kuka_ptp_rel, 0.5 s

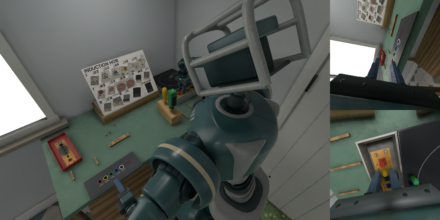R joints 87 62 -99 80 91 -77 -61, 500 -416 808, 1 1 -100, 98 -18 0, 24. L joints -12 87 -67 133 -84 -69 44, 302 304 808, 98 -17 -14, -14 2 -99, 30. Torso joints 316. Base. Camera -58 385 1488, 50 -55 -67, -76 -65 -3

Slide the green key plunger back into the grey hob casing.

R: PTP_REL {A1 2.42, A2 -4.91, A3 2.85, A4 -12.39, A5 1.72, A6 -5.32, A7 -8.14}
